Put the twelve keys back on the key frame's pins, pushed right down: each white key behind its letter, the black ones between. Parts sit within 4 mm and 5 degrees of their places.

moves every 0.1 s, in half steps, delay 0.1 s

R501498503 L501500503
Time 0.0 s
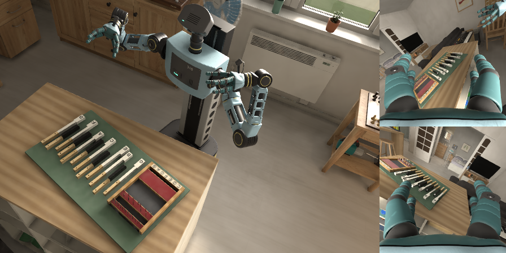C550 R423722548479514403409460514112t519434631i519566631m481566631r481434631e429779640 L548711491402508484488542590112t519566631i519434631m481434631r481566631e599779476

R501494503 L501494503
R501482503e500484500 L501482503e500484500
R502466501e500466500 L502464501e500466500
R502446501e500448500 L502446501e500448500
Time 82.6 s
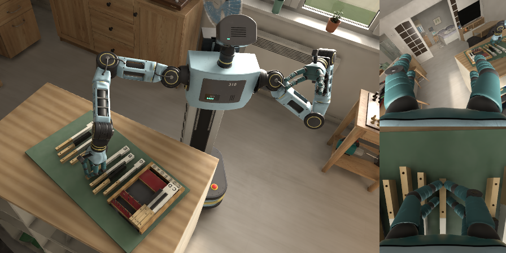C550 R431788420477593472423500564001t519492631i519510631m481514632r481486631e436717509 L632686471440508420429542557112t519566631i519434631m481434631r481566631e679754497

Ri500496500r500501500
Rt500505498i500493497m500491497r500509497
Rt500514493i500481489m500478490r500522490
Rt500521487i500470480m500468482r500531481
R501492503i500471481m500470482r500530482
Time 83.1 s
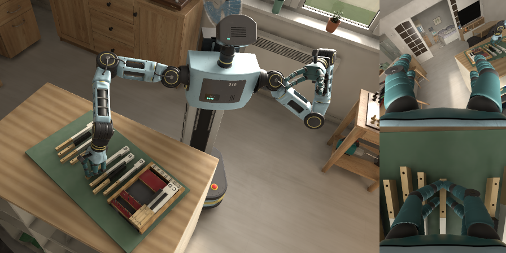C550 R431788420477593472423500564000t519495631i519507631m481513631r481488631e436717509 L632686472440508420429542557112t519566631i519434631m481434631r481566631e679754497

R501480503t499516491i500477486m500477488r500523488
R499456502
R502432501
R513412492
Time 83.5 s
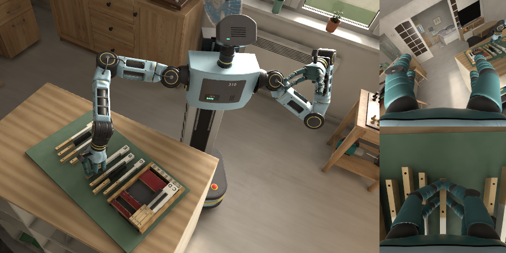C550 R431785420477593472423500564000t519495631i519507631m481512631r481489631e436717510 L632686471440508420429542557112t519566631i519434631m481434631r481566631e679754497

R528404477502500501500
R553426456t500518489i500474483m500473485r500526485
R574454437t500520488i500471481m500471483r500529483
R591480423t500522486i500468478m500468480r500531481
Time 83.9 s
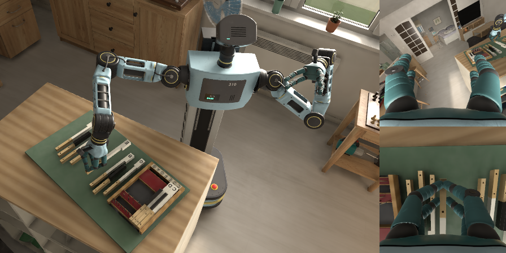C550 R434772417477593472423500564000t519495631i519507631m481512631r481489631e436718508 L632686472440508420429542557112t519566631i519434631m481434631r481566631e679754497

R598494415
R602498414500500500500e545600374
R604498415e557580377
R604498413e566556380
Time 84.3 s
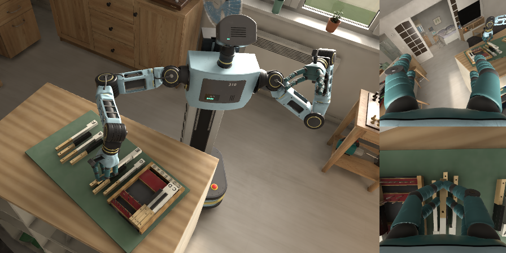C550 R448770404477594473423500564000t519495631i519507631m481512631r481489631e439734491 L632686471440508420429542557112t519566631i519434631m481434631r481566631e679754497

R604498415499498502500e575542385
R602502414499498502500
R599504418
R588508427499498502500
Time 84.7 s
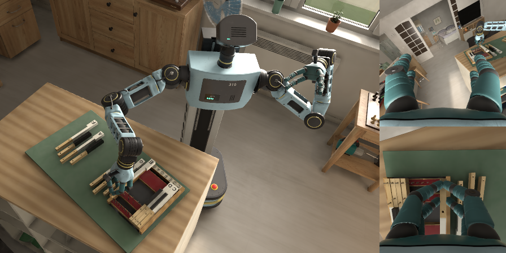C550 R464770390477594474423499563000t519495631i519507631m481512631r481489631e450742473 L632686471440508420429542557112t519566631i519434631m481434631r481566631e679754497

R575510440
R556508455
R541508469
R522508482
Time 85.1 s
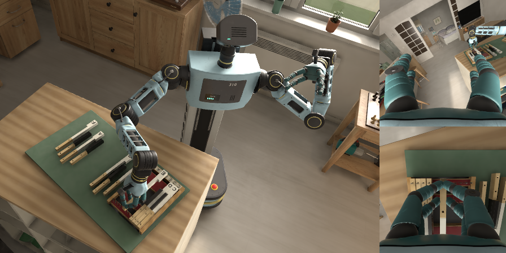C550 R477771380477594474422498563000t519495631i519507631m481512631r481489631e461744461 L632686471440508420429542557112t519566631i519434631m481434631r481566631e679754496

R511510493t500520488i500471480m500471483r500527484
R503508499t500516491i500476485m500477488r500522489
hold
R499502502
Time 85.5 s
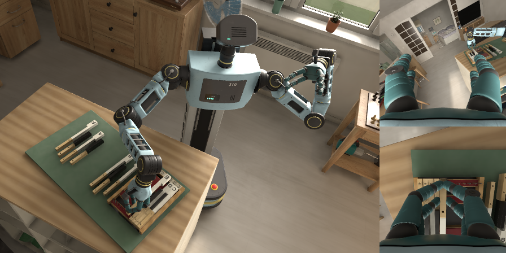C550 R480773377477594474422498563000t519495631i519507631m481512631r481489631e464744459 L632686471440508420429542557112t519566631i519434631m481434631r481566631e679754496

hold
hold
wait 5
R499502502500498500500
R499504502
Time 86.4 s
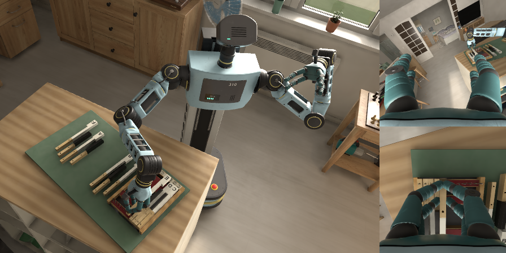C550 R479773377477594473422498563000t519495631i519507631m481512631r481489631e464744459 L632686471440508420429542557112t519566631i519434631m481434631r481566631e679754496

R499508502
R499512504
R499514504
R499516504
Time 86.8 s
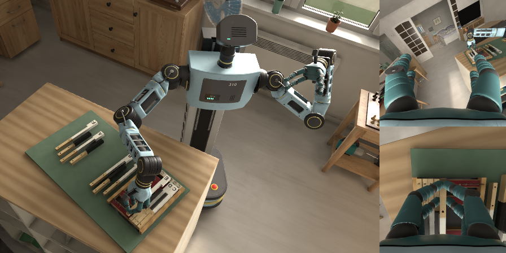C550 R479774377477593473422498562000t519495631i519507631m481512631r481489631e464745460 L632686471440508420429542557112t519566631i519434631m481434631r481566631e679754496

R499516504497500501500
R498516506497500503500t500518489i500473482m500474485r500525486
Rt500517491i500475484m500475487r500523488
Rt500516491i500476485m500477488r500522489
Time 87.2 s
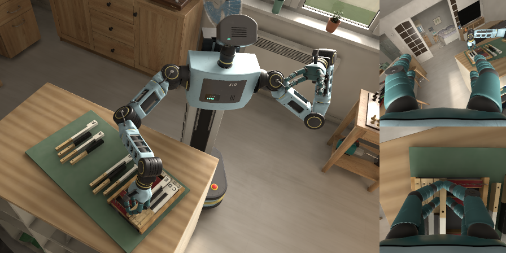C550 R480777377476593472421498562000t519495631i519507631m481512631r481489631e463746460 L632686471440508420429542557112t519566631i519434631m481434631r481566631e679754496

Rt500518489i500473482m500474485r500525486
R497500503500500500500t500520488i500470480m500471483r500528484
Rt500522486i500468476m500468480r500531481
R497500503
Rt500517491i500474484m500475487r500524487
R497502503499500502500t500506498i500491496m500491497r500509497
R497504503497500503500t500499500i500501500m500501500r500499500
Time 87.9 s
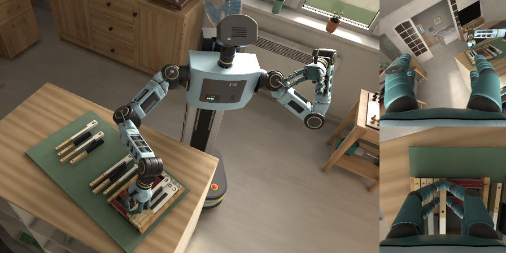C550 R480778377476593471421498562000t519495631i519507631m481512631r481489631e463746461 L632686471440508420429542557112t519566631i519434631m481434631r481566631e679754496

Rt500497500i500504500m500503500r500497500
R499502504t500495500i500506500m500505500r500496500
Rt500491500i500507500m500507500r500493500
R499500502t500490500i500506500m500503500r500493500
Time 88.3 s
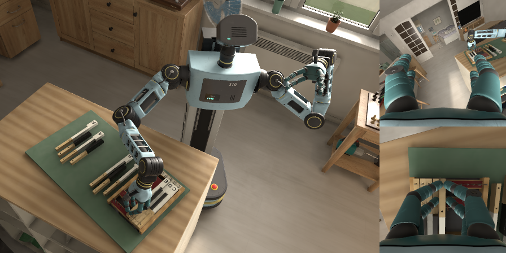C550 R479778377474592470421498562002t519492631i519510631m481515631r481485631e462746461 L632686472440508420429542557112t519566631i519434631m481434631r481566631e679754496

R499490502t500494500m500499500r500493500
R497478501t500498500m500498500r500494500
R486478506501502496500r500495500
R470486509504502493500r500502500
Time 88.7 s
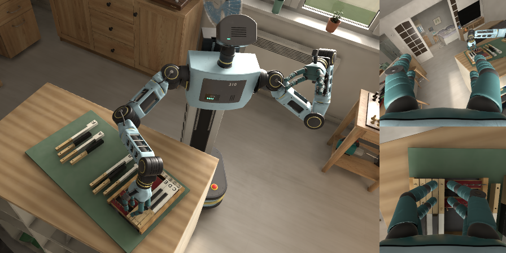C550 R479777377474592470421498562016t519483631i519516631m481517631r481479631e462746461 L632686471440508420429542557112t519566631i519434631m481434631r481566631e679754496

R469504511504502493500r500506500
R479516508
R492520506
R499516504
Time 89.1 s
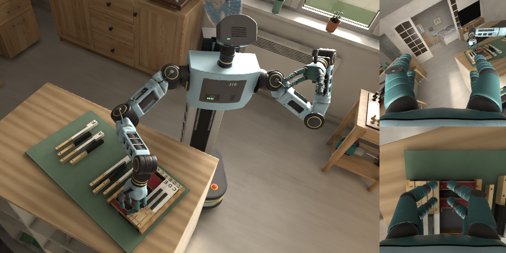C550 R475777379477593472422499562016t519483631i519516631m481516631r481482631e460745463 L632686472440508420429542557112t519566631i519434631m481434631r481566631e679754496

R499510502
R499504502
hold
Rr500500501
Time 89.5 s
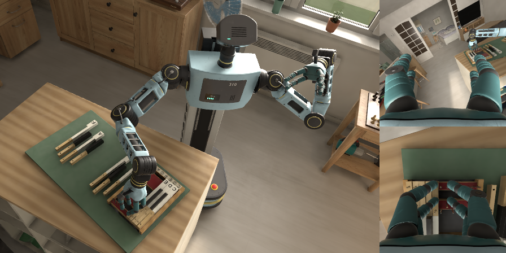C550 R475778379477593472422500562016t519483631i519516631m481516631r481484630e460746463 L632686472440508420429542557112t519566631i519434631m481434631r481566631e679754496

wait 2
R496484507494500505500
R487468515489500509500
R465458537481500515500
R441460561476502518500
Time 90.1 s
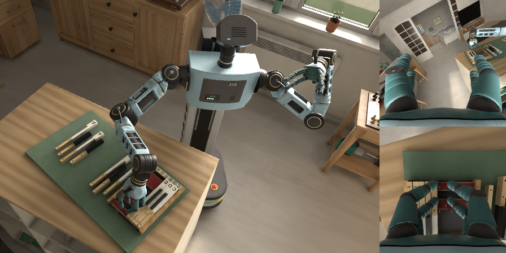C550 R474776379475592469422500562016t519483631i519516631m481516631r481484631e459746464 L632686471440508420429542557112t519566631i519434631m481434631r481566631e679754496

R418474583475502519500
R401484595475502519500
R393492601477500520500
R393496603480500519500
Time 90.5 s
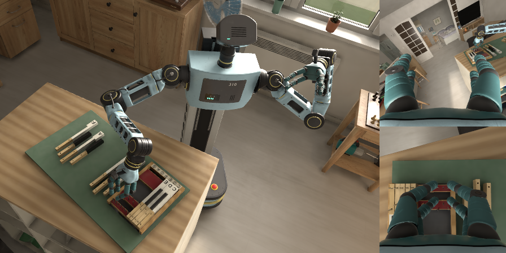C550 R462772391466583457422501563016t519483631i519516631m481516631r481484631e447742478 L632686472440508420429542557112t519566631i519434631m481434631r481566631e679754496

R392496605485500514500
R393496603
R393496603
R391498602
